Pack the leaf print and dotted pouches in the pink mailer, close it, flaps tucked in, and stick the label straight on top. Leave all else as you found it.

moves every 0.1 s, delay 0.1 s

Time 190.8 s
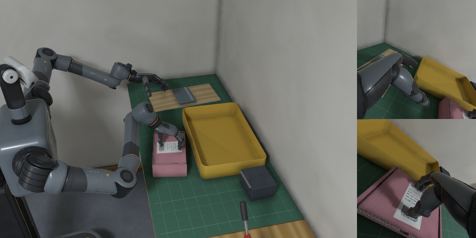C536 R489764564503600500600497501067t517506624i528590625m506590624r483591621e447735475 L473736637560553441430500429096t516511622i529395624m506395625r482396621e343689628

hold
R500505499t500496499m500502500
Rt500497500m500502501
R500505499
Rt500498500
Rm500503501 L502500499
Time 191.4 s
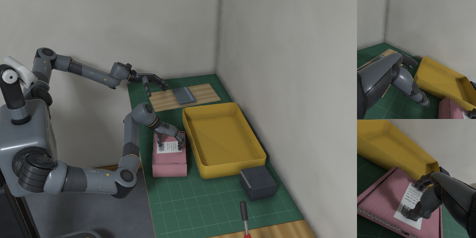C536 R489764563504600500600496501072t517502623i528590624m506590624r483591621e447735474 L473736637560553441430501429096t516511622i529395624m506395625r482396621e343690628

hold
R501505499
hold
R501502499t500501500
R501498498t500499500i500503500m500506501r500502500
R501489497m500506501
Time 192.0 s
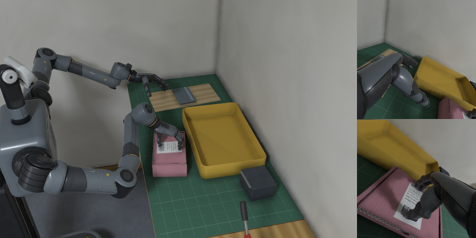C536 R489764563504600500600496501073t517501623i528591624m506591624r483591621e447735474 L473736637560553441430500429096t516511622i529395624m506395625r482396621e343690628

R501479494500500500500 L500500500
R502473487501499498500t500496500i500504500m500503499r500504500 L498499500
R504472478501499496500t500497500i500503500m500500499r500503500
R507475468501499494500t500494500i501505500m500503499r499506500 L500500500
R508478460502499492500t500498500i500502500m500501500r500502500
